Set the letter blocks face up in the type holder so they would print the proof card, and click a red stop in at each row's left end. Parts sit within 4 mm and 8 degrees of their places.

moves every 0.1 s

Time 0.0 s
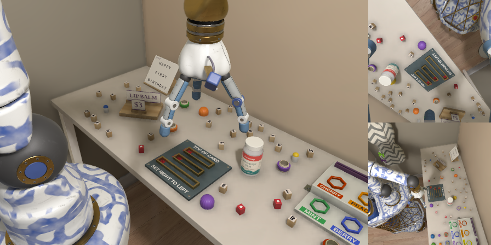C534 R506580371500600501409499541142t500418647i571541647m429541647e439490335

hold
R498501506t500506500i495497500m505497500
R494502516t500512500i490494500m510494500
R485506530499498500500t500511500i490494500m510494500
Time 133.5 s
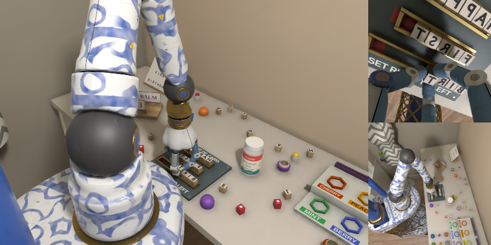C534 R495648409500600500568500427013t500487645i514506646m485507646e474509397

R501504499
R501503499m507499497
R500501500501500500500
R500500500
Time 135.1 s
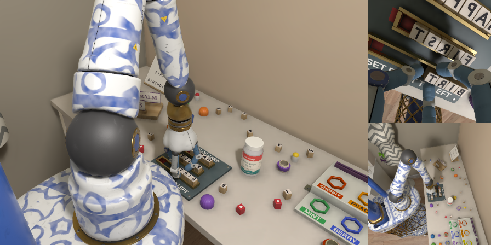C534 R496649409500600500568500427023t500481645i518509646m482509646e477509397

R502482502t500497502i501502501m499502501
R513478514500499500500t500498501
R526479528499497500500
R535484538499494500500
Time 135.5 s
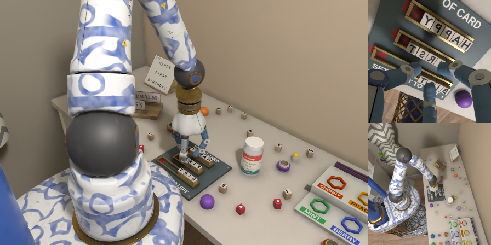C534 R503640417499600500571500429026t500479647i518510647m481511647e470507395

R541490541500490500500
R545494541500489500500
R547496540500488499500e517522523
R549498536501488499500e522524521
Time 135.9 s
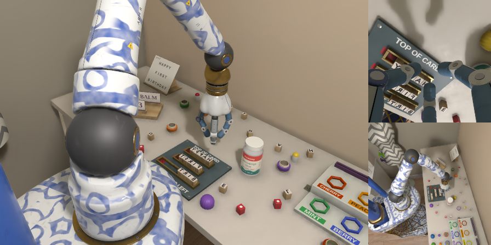C534 R520638433500600499580500440026t500479647i518510647m481511647e475515404

R552499530501488500500
R556499523501488500500
R559500516501488500500
R560502508501488500500
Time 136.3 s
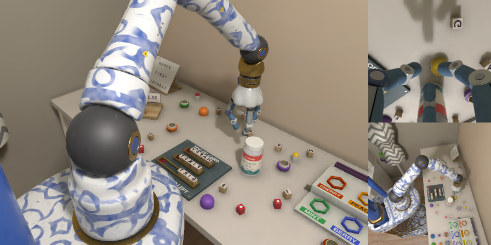C534 R547637444499600499591501458026t500479647i518510647m481511647e490526410

R561503501501488499500
R561503494501489499500
R560504489501489500500
R559506484501488500500
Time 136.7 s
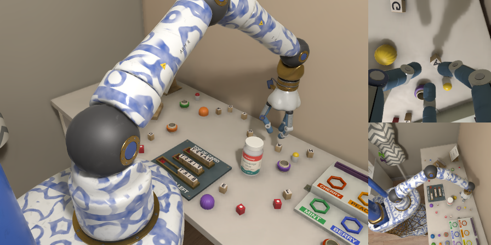C534 R573639441499600499597501474026t500479647i518510647m481511647e508537408

R556508482501489500500
R548508483501492499500
R538508486501496499500
R524507491
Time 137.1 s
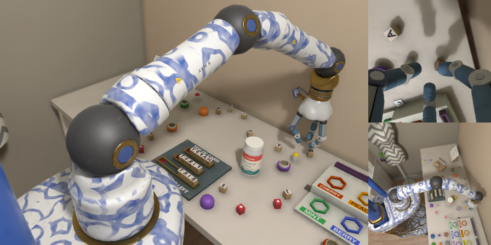C534 R591642435499600500599501484026t500479647i518510647m481511647e524549402

R514505495
hold
hold
R500500500500499500500
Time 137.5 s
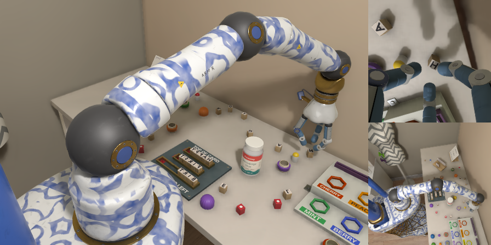C534 R595643433500600500599500484026t500479647i518510647m481511647e527552400

hold
hold
R501505502500499500500t500498500i502501500m498501500
R501511503500497500500
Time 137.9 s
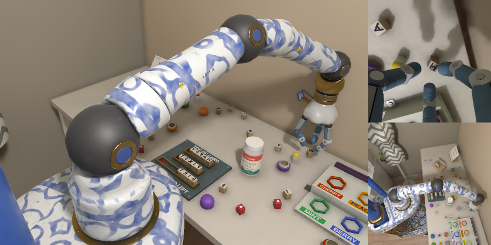C534 R595645434499600500599501486028t500478647i519511647m481511647e527554400

R501516503
R501516501
R500513500
R500508500
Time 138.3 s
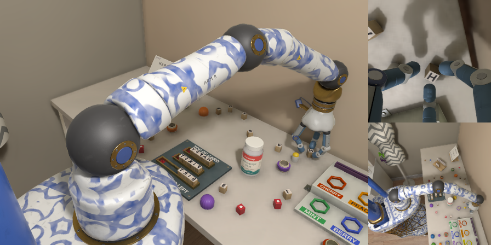C534 R595651434499600500599501487030t500477647i520511647m480512647e528558401

hold
hold
hold
R499501500t500503500i497499500m503498500
Rt500509500i492496500m508496500
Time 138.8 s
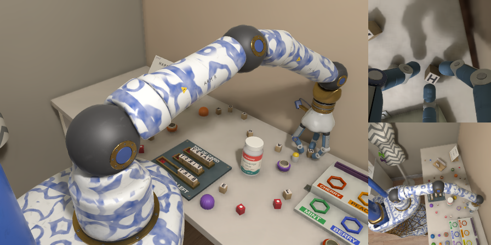C534 R595651434500600500599500487030t500477647i520511647m480511647e528559401

Rt500512500i489494500m511494500
Rt500504499i495497498m505497498
Rt500504497i493496496m507496496
hold
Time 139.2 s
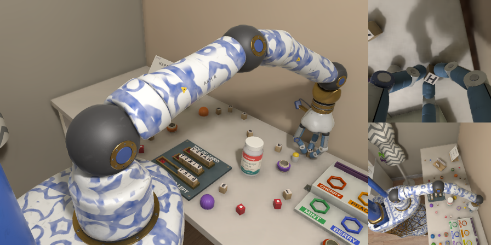C534 R595651434500600500599500487014t500486646i514507646m485507647e528559401

hold
R500500500
hold
R500498500t500501500
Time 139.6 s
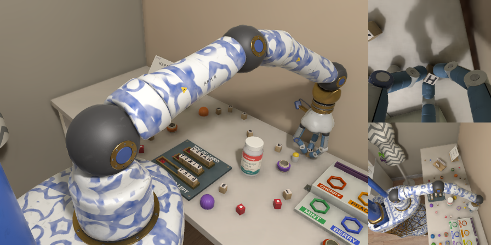C534 R595652434500600500599500487013t500487645i514506646m486506646e528559401

R500490500
R497482501
R480479508500502500500
R461479515500504500500
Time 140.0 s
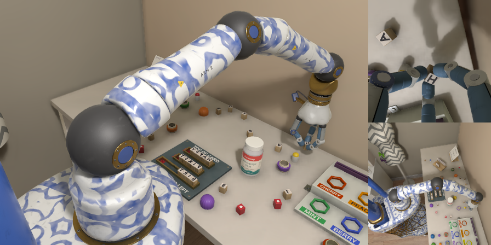C534 R590644437500600501599500485013t500488645i514506646m486506646e525552402

R449483519500507500500e459464519
R444489519499510500500e456469518
R441492517499511500500e456471514
R439493514500512500500
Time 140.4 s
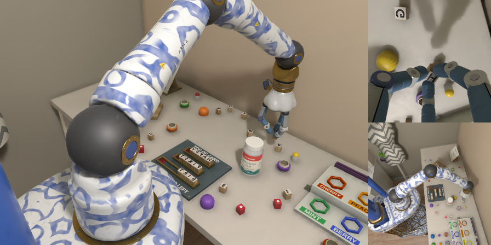C534 R565640444500600501596500471012t500488645i514506646m486506646e507537409

R438495509500512500500
R438496504499512501500
R439497496499512501500
R440498489500511501500
